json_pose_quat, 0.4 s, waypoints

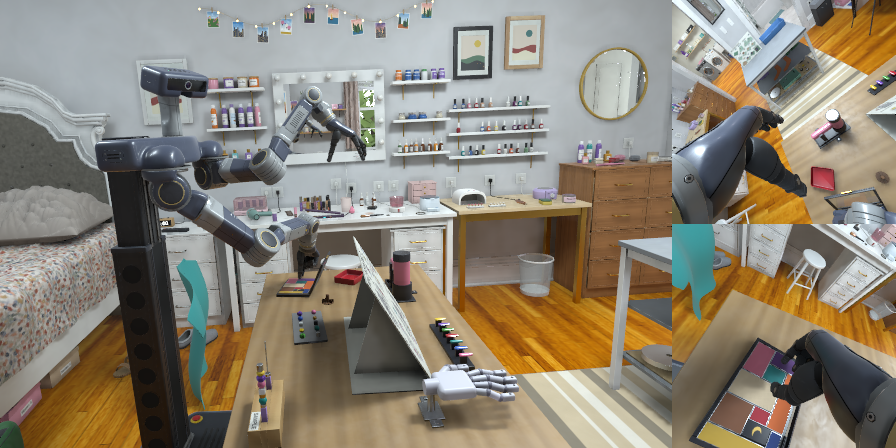R 378 237 46, -20 -12 -97, 11 98 -15, 19, tips 15 23 125, 15 71 125, 6 43 74, -10 40 66, -22 39 60. L 569 169 486, 0 0 -100, -100 0 0, 96, tips 15 12 123, 21 -106 124, 4 -106 125, -13 -107 122, -28 -104 102. Base. Camera 546 -1411 595, -1 98 -21, 100 0 -5
{"right": {"position": [0.378, 0.237, 0.046], "rotation": [0.096, -0.062, -0.991, 0.068], "gripper": 0.019, "thumb": [0.015, 0.023, 0.125], "index": [0.015, 0.071, 0.125], "middle": [0.006, 0.043, 0.074], "ring": [-0.010, 0.040, 0.066], "little": [-0.022, 0.039, 0.060]}, "left": {"position": [0.569, 0.169, 0.486], "rotation": [0.000, 0.707, -0.707, -0.001], "gripper": 0.096, "thumb": [0.015, 0.012, 0.123], "index": [0.021, -0.106, 0.124], "middle": [0.004, -0.106, 0.125], "ring": [-0.013, -0.107, 0.122], "little": [-0.028, -0.104, 0.102]}, "base": [0.000, 0.000, 0.000]}

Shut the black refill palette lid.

{"right": {"position": [0.386, 0.233, 0.140], "rotation": [0.084, -0.060, -0.993, 0.059], "thumb": [0.015, 0.022, 0.125], "little": [-0.021, 0.039, 0.059]}, "left": {"rotation": [0.000, 0.707, -0.707, -0.002]}}
